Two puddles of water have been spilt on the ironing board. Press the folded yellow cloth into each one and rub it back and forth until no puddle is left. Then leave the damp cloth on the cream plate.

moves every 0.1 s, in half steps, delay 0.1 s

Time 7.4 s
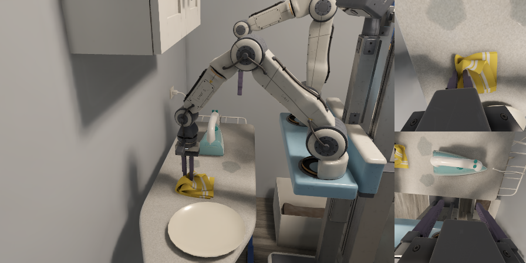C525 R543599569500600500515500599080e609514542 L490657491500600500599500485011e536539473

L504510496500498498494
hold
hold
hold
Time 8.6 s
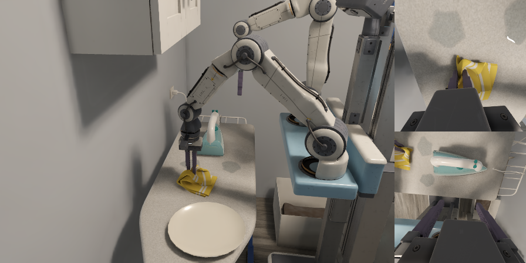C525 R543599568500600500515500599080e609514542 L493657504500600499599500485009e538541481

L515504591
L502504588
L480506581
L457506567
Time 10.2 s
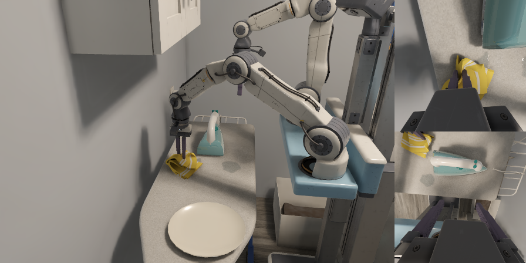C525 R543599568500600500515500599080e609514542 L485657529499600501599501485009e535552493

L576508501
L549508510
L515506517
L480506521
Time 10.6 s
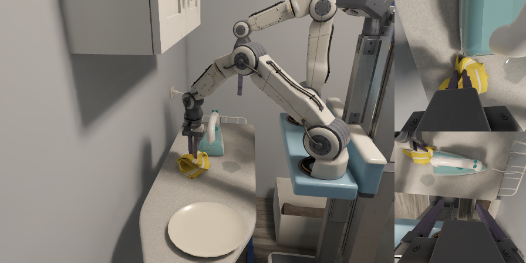C525 R543599568500600500515500599080e609514542 L494657530499600500599501485009e539548494

L454506521
L436506519
L429506515
L425506513
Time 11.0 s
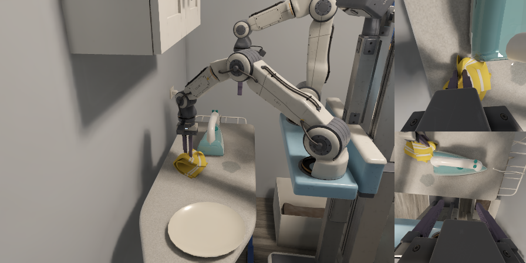C525 R543599568500600500515500599080e609514542 L485657533501600500599499485009e534556496

L425506513
L431506515
L441506518
L469506516
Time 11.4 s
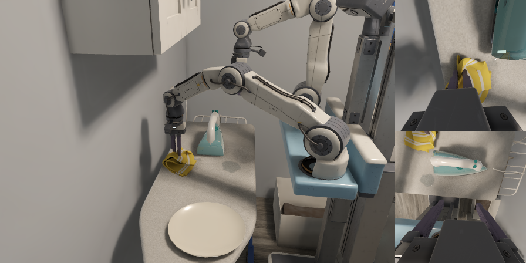C525 R543599568500600500515500599080e609514542 L474657536501600500599499485009e529567497

L503506512
L540506505
L568506499
L589506490
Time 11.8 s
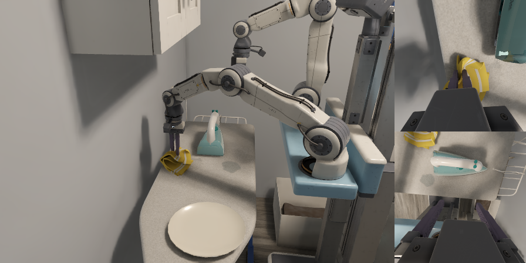C525 R543599568500600500515500599080e609514542 L478657537499600500599501485009e531562497

L597506485
L598506481
L598506479
L596508471
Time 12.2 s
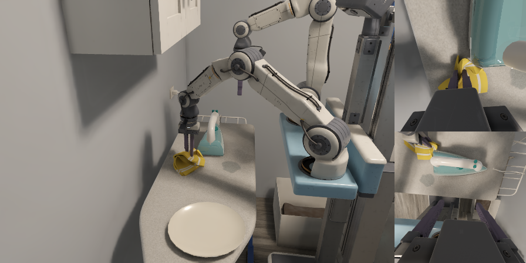C525 R543599569500600500515500599080e609514542 L491657535499600501599501485008e537552496

L593508461
L594508453
L590508444
L586508442
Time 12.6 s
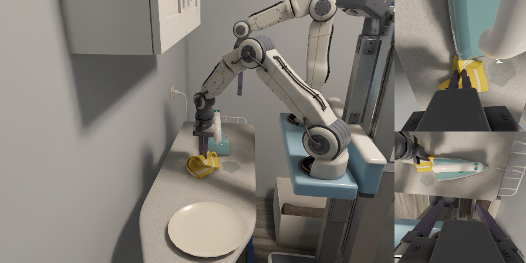C525 R543599569500600500515500599080e609514542 L507657527498600501599502485007e546540493

L585508440
L586508446
L591506458
L596506471
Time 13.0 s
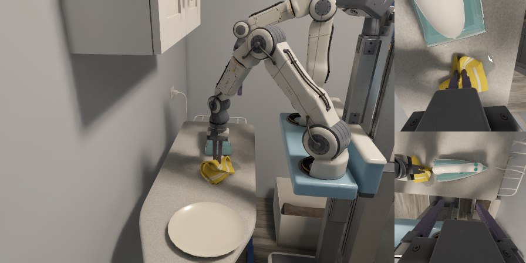C525 R543599568500600500515500599080e609514542 L521657518499600501599501485007e553533489

L600506481
L593508491
L580506502
L551506512
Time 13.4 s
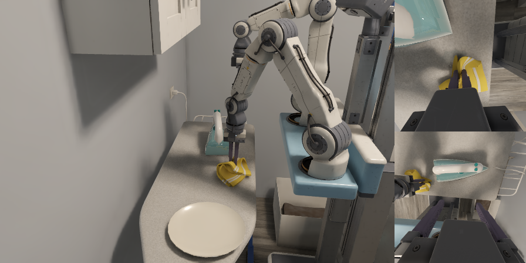C525 R543599568500600500515500599080e609514542 L536657517499600501599501485007e560529489

L515506519
L478506523
L448504524
L428504525
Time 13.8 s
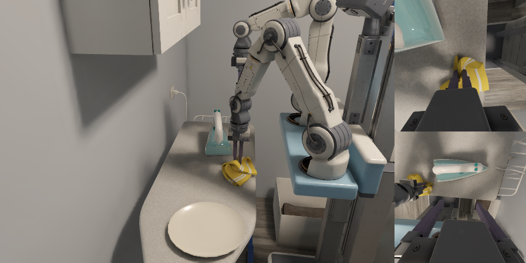C525 R543599568500600500515500599080e609514542 L535657520500600499599499485008e560531491

L418504522
L424504521
L436504525
L464504527
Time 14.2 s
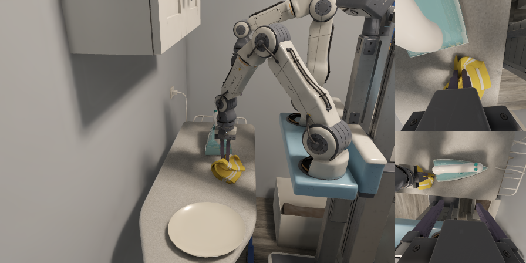C525 R543599568500600500515500599080e609514542 L523657524501600500599499485008e553535492

L498504526
L533504520
L561504510
L582504500
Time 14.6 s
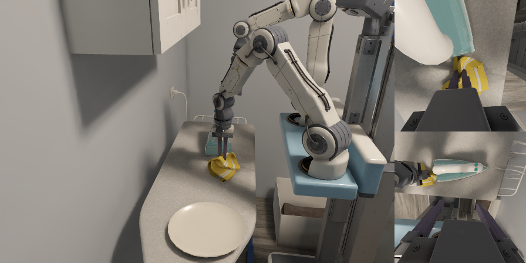C525 R543599568500600500515500599080e609514542 L526657527500600500599500485007e555535494

L591504492
L587506492
L575506495
L546506499
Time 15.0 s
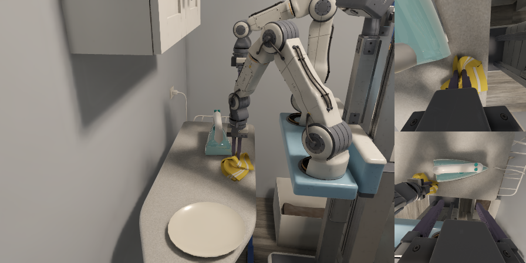C525 R543599568500600500515500599080e609514542 L538657526499600500599501485007e561532494

L512506505
L475506510
L449504514
L431504515
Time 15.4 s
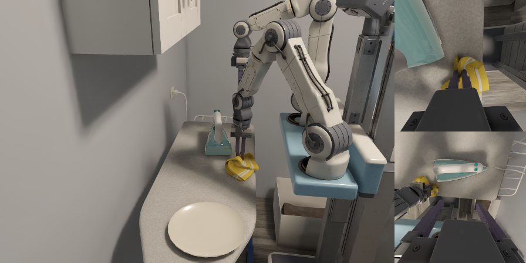C525 R543599568500600500515500599080e609514542 L540657527500600500599500485008e563531494

L423504511
L421506504
L420504498
L426504495
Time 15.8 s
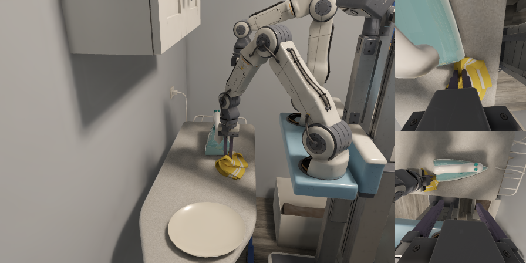C525 R543599568500600500515500599080e609514542 L528657529501600500599499485008e557535495

L434504493
L452506493
hold
hold
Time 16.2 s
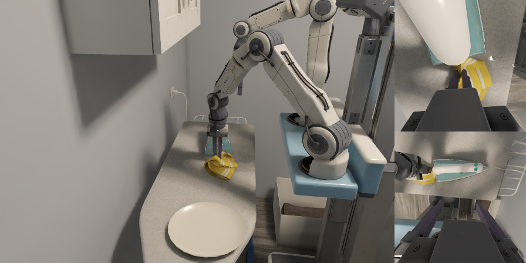C525 R543599568500600500515500599080e609514542 L518657528501600500599499485008e550538494

hold
hold
L493480489
L491454479
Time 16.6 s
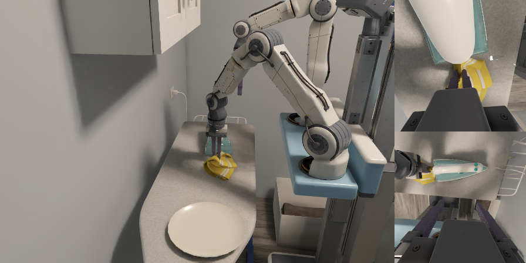C525 R543599569500600500515500599080e609514542 L517657528501600500599499485007e551538493

L492422465
L495402458
L496394444
L497398432
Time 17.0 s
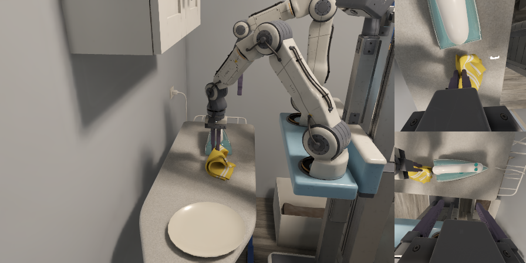C525 R543599568500600500515500599080e609514542 L516641520500600501599500485007e557529483

L500410416
L503424404
L504442392
L506458386
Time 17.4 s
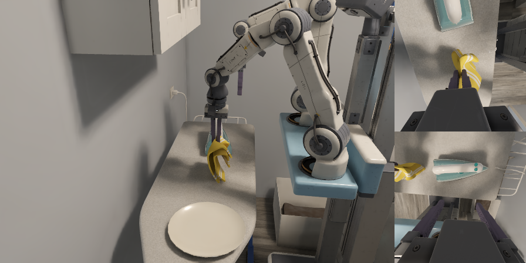C525 R543599568500600500515500599080e609514542 L516627504500600501599500485007e565520470

L509474380
L509486376
L509494374
L509498374
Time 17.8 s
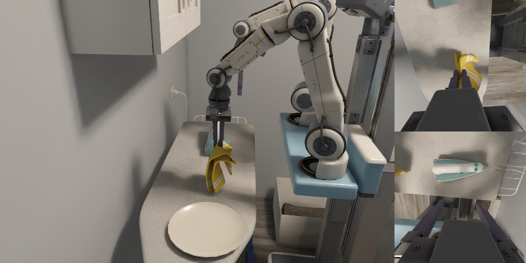C525 R543599568500600500515500599080e609514542 L517623483500600501599500485007e572517460

L509500376
L509502376
L509502374
L509500374
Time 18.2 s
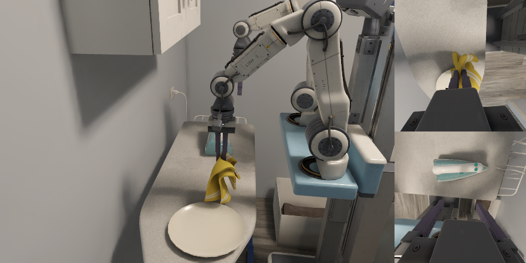C525 R543599568500600500515500599080e609514542 L518624461500600501599500485007e576515454

L509500374
L509500378
L508502390
L506500410
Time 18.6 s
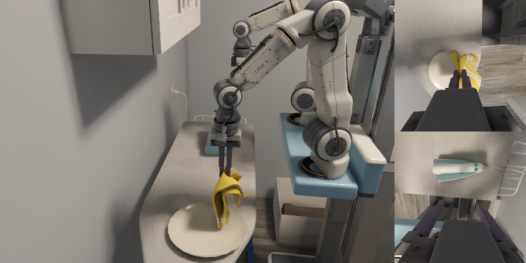C525 R543599568500600500515500599080e609514542 L519623439500600501599500485007e577515449

L504500444
hold
hold
hold
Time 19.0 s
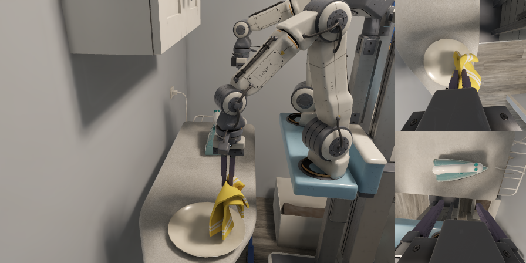C525 R543599568500600500515500599080e609514542 L520624432500600501599500485007e576515448

hold
hold
hold
hold
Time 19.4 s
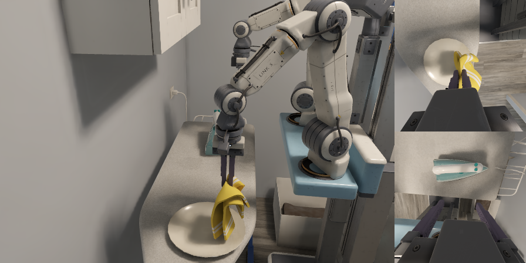C525 R543599568500600500515500599080e609514542 L520624432500600500599500485007e576515448

L500500500
hold
hold
hold
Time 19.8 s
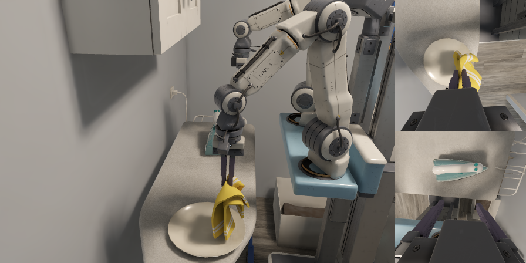C525 R543599568500600500515500599080e609514542 L520624432500600500599500485007e576515448

hold
hold
hold
hold
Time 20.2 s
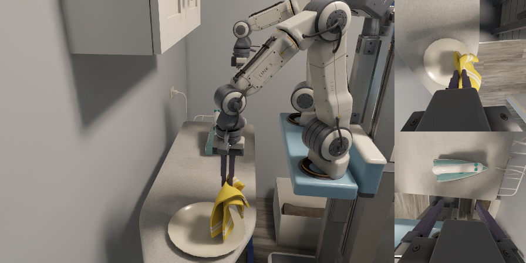C525 R543599568500600500515500599080e609514542 L520624432500600500599500485007e576515448

hold
hold
hold
hold
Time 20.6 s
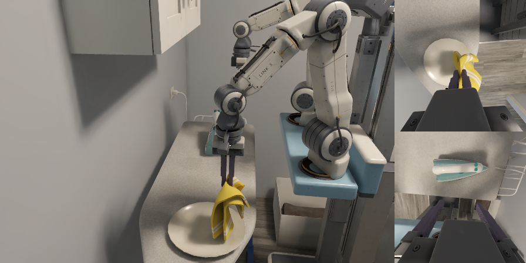C525 R543599568500600500515500599080e609514542 L520624432500600500599500485007e576515448

hold
hold
hold
hold
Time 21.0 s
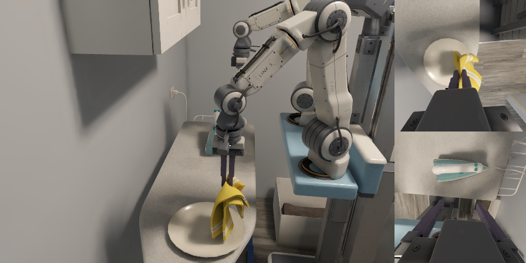C525 R543599568500600500515500599080e609514542 L520624432500600500599500485007e576515448

hold
L492524499
L482552499
L468578500
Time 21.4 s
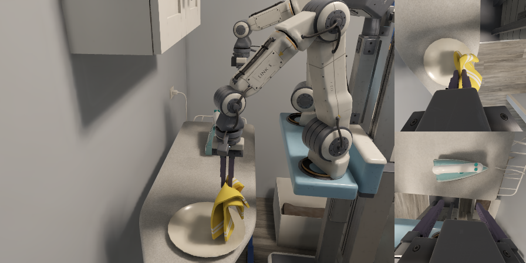C525 R543599568500600500515500599080e609514542 L518627432500600500599500485007e572516447

L458588501
L444588504
L435584505
L433572507
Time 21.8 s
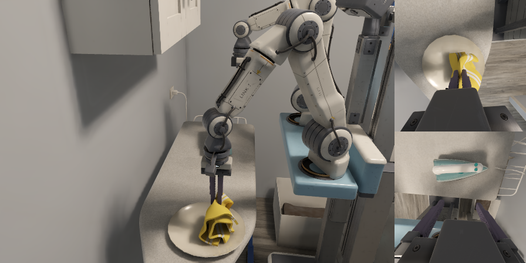C525 R543599568500600500515500599080e609514542 L509643433501600500599499485007e555523444

L439562508498500502500
L449548506
L462536505
L476522502
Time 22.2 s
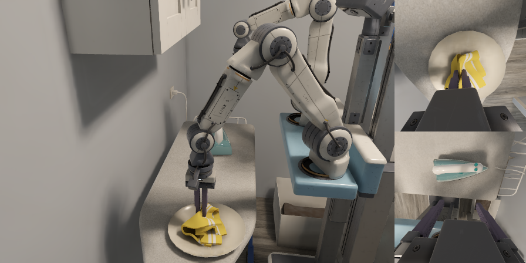C525 R543599568500600500515500599080e609514542 L500651434500600500599500485006e545529443

hold
hold
hold
hold
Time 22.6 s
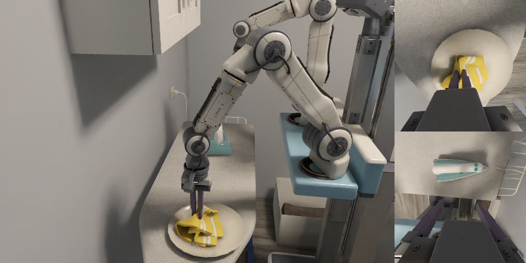C525 R543599568500600500515500599080e609514542 L498653434500600499599500485007e542531443

hold
L500500500
hold
hold
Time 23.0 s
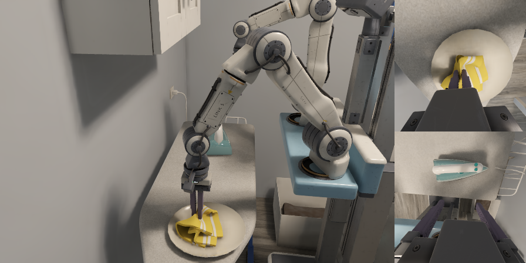C525 R543599568500600500515500599080e609514542 L498653434500600499599500485007e542531443

hold
L500502500500500500540
L500502500500500500540
L502500500500500500524
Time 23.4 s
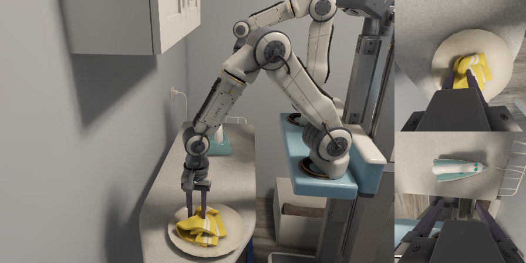C525 R543599568500600500515500599080e609514542 L498653434500600499599500485047e542531443

hold
hold
hold
hold
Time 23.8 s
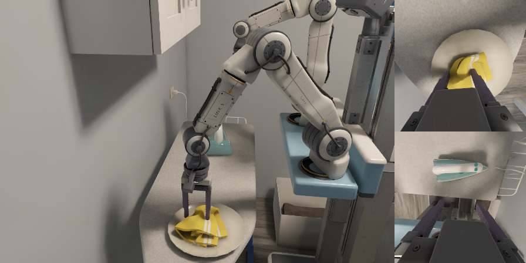C525 R543599568500600500515500599080e609514542 L498653434500600499599500485052e542531443

L500484500
L500462500
L502432498
L506408498
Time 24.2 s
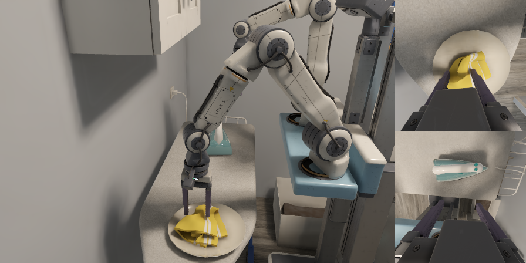C525 R543599568500600500515500599080e609514542 L498647434500600499599500485052e546528444

L518396497
L532396496
L553406494
L569416491
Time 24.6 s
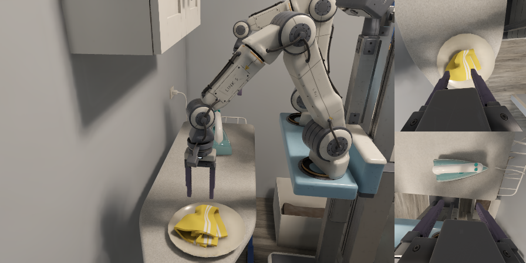C525 R543599568500600500515500599080e609514542 L502631434499600499599501485052e556522445

L573432489
L567446491
L547468493
L524484498
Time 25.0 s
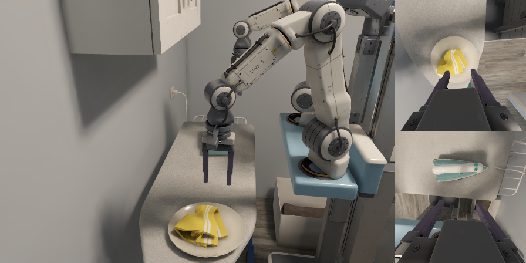C525 R543599568500600500515500599080e609514542 L515619432499600499599501485052e575516448

hold
hold
hold
hold
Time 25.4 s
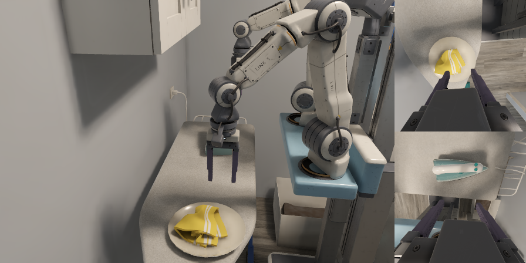C525 R543599568500600500515500599080e609514542 L516618432500600499599500485052e576515448

hold
hold
hold
hold
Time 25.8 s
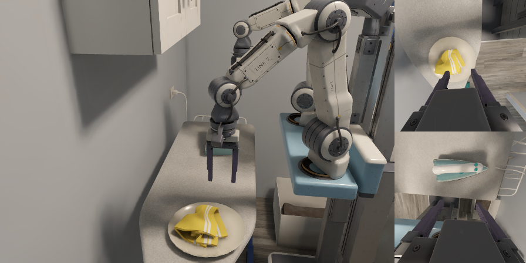C525 R543599568500600500515500599080e609514542 L516618432500600499599500485052e576515448

hold
hold
hold
hold
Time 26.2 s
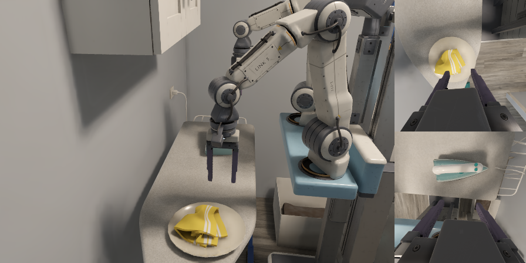C525 R543599568500600500515500599080e609514542 L516618432500600499599500485052e576515448

hold
hold
hold
hold
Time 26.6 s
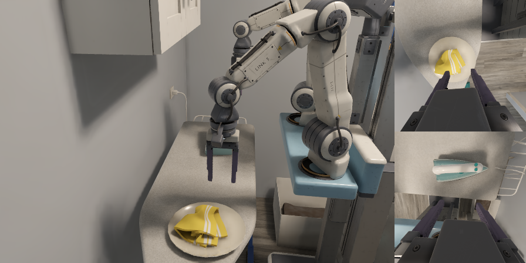C525 R543599568500600500515500599080e609514542 L516618432500600499599500485052e576515448

done
